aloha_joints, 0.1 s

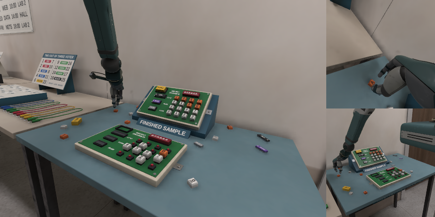R joints -32 82 68 -6 6, 617 371 44, -3 6 -100, 89 45 0, 15, tips 15 26 124, 16 67 125, 6 43 74. Torso joints 842. Base. Camera 63 -249 272, 82 50 -29, 53 -85 5
[-0.560, 1.429, 1.179, -0.113, 0.110, 0.15, 0.015, 0.026, 0.124, 0.016, 0.067, 0.125, 0.006, 0.043, 0.074, 0.842, 0.000, 0.000, 0.000]

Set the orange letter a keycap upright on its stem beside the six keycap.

[-0.560, 1.429, 1.185, -0.124, 0.109, 0.15, 0.015, 0.025, 0.124, 0.015, 0.068, 0.126, 0.006, 0.043, 0.074, 0.842, 0.000, 0.000, 0.000]
